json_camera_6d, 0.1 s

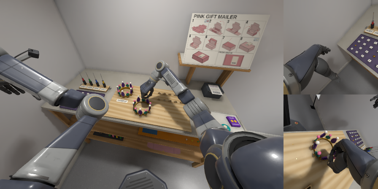R 37 27 688, 2 68 73, -87 37 -32, 0, tips 17 39 103, 20 51 105, 7 43 69, -10 41 62, -22 40 56. L -509 -4 442, 0 71 71, 89 32 -32, 96, tips 15 12 123, 21 -106 124, 4 -106 125, -13 -107 122, -28 -104 102. Base. Camera 591, 0 -71 -71
{"right": {"position": [0.037, 0.027, 0.688], "rotation": [0.485, 0.631, -0.606, -0.874, 0.368, -0.317], "gripper": 0.000, "thumb": [0.017, 0.039, 0.103], "index": [0.020, 0.051, 0.105], "middle": [0.007, 0.043, 0.069], "ring": [-0.010, 0.041, 0.062], "little": [-0.022, 0.040, 0.056]}, "left": {"position": [-0.509, -0.004, 0.442], "rotation": [0.449, -0.630, 0.633, 0.893, 0.320, -0.316], "gripper": 0.096, "thumb": [0.015, 0.012, 0.123], "index": [0.021, -0.106, 0.124], "middle": [0.004, -0.106, 0.125], "ring": [-0.013, -0.107, 0.122], "little": [-0.028, -0.104, 0.102]}, "base": [0.000, 0.000, 0.000]}

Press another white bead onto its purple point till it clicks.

{"right": {"position": [0.039, 0.032, 0.695], "rotation": [0.484, 0.623, -0.614, -0.874, 0.370, -0.314], "gripper": 0.000, "thumb": [0.017, 0.041, 0.106], "index": [0.020, 0.049, 0.106], "middle": [0.007, 0.043, 0.069], "ring": [-0.010, 0.041, 0.062], "little": [-0.021, 0.040, 0.056]}, "left": {"position": [-0.509, -0.005, 0.444], "rotation": [0.449, -0.628, 0.635, 0.893, 0.319, -0.316], "gripper": 0.096, "thumb": [0.015, 0.012, 0.123], "index": [0.021, -0.106, 0.124], "middle": [0.004, -0.106, 0.125], "ring": [-0.013, -0.107, 0.122], "little": [-0.028, -0.104, 0.102]}, "base": [0.000, 0.000, 0.000]}
